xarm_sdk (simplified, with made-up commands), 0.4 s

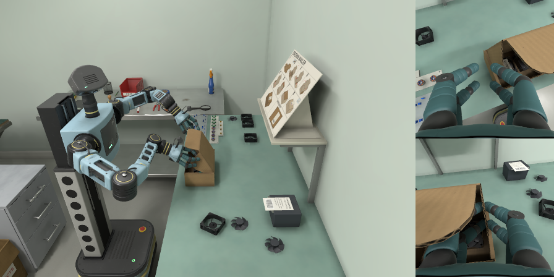R 547 -101 948, 90 -6 -42, -9 -99 -6, 0, tips 18 -8 129, 19 5 131, -19 10 130, -19 -3 129. L 524 151 974, 65 -23 -72, -36 -93 -3, 18, tips 19 17 131, 19 -17 131, -19 -17 131, -19 17 131. Base. Camera 644 -1215 1698, -3 87 -49, 100 2 -3
right.set_servo_cartesian([546.6, -100.6, 948.1, -172.2, -64.7, -12.4])
right.set_gripper_position(0)
right.move_thumb(18.3, -7.9, 129.3)
right.move_index(18.6, 4.8, 130.6)
right.move_middle(-18.6, 9.9, 129.6)
right.move_ring(-18.6, -2.9, 129.2)
left.set_servo_cartesian([523.8, 150.7, 974.1, -177.7, -43.6, -22.6])
left.set_gripper_position(137)
left.move_thumb(19.0, 16.9, 131.1)
left.move_index(18.6, -17.3, 130.9)
left.move_middle(-18.6, -17.2, 131.1)
left.move_ring(-18.6, 17.2, 131.3)
base.move(0.0, 0.0, 0.0)

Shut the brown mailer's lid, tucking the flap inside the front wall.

right.set_servo_cartesian([547.8, -99.9, 947.1, -172.9, -64.7, -11.7])
right.move_thumb(18.1, 6.8, 121.6)
right.move_index(18.6, -29.6, 102.9)
right.move_middle(-18.6, -17.3, 113.4)
right.move_ring(-18.6, 24.9, 108.3)
left.set_servo_cartesian([589.7, 153.2, 981.2, -179.2, -28.7, -55.3])
left.set_gripper_position(140)
left.move_thumb(18.9, 17.0, 131.2)
left.move_index(18.6, -17.1, 130.7)
left.move_middle(-18.6, -17.0, 131.2)
left.move_ring(-18.6, 17.1, 131.4)
base.move(0.1, 0.0, 0.0)
